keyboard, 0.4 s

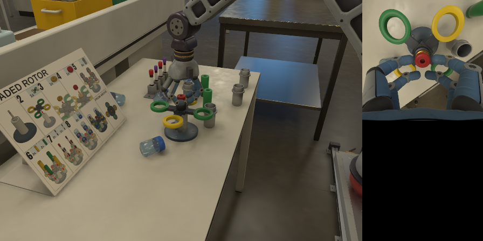R 7 470 886, -1 100 0, 91 0 41, 33, tips 18 -24 131, 18 25 131, -18 12 131, -18 -12 131. Base. Camera 601, 0 52 85, 100 0 0

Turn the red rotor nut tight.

> d9 w11 i1 q47 z5 thumb 0 2 -1 middle 0 6 0 ring 0 -6 0
